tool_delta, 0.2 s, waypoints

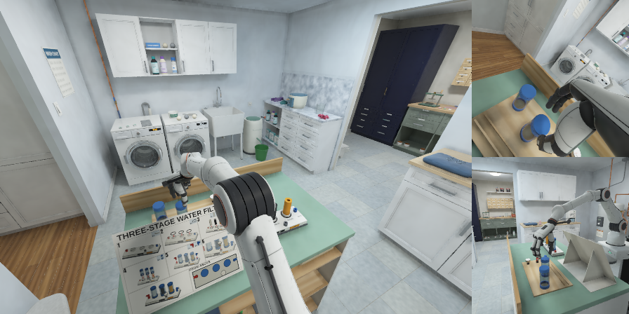R -279 623 704, -1 100 0, -66 -1 75, 68, tips 21 22 177, 34 110 178, 9 111 178, -14 58 94, -31 56 84. Base. Camera 1644, 0 48 88, 100 0 0

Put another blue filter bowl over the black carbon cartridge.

R499499513500500501499t500500500i500500500r500500500l500501499 B500499500
